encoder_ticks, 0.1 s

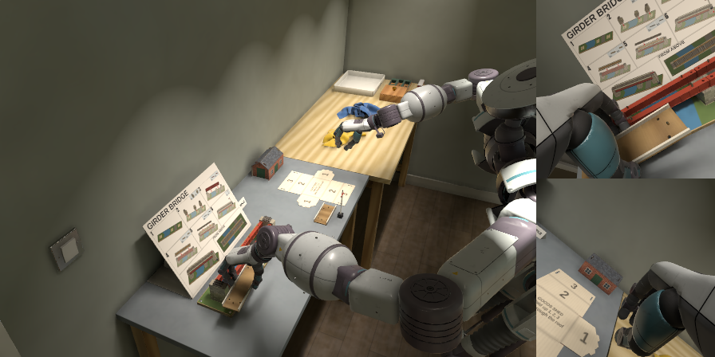R joints 101 95 -90 130 28 -51 66, 609 -499 1023, 30 -16 -94, 94 -12 32, 14, tips 21 41 153, 30 75 154, 5 75 154. L joints 114 58 -103 95 65 -47 42, 824 331 960, 0 0 -100, -99 12 0, 51, tips 21 -22 153, 30 -94 154, 6 -94 154. Torso joints 475. Camera 504 1187 1939, 22 -81 -55, -97 -25 -2
3198,3130,1022,3523,2372,1471,2800,14,21,41,153,30,75,154,5,75,154,3348,2707,878,3131,2782,1509,2528,51,21,-22,153,30,-94,154,6,-94,154,475

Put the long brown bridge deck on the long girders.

3199,3130,1022,3524,2372,1472,2800,14,21,41,153,30,75,154,5,75,154,3354,2644,886,3092,2803,1499,2516,36,22,-34,151,30,-86,153,6,-90,153,475
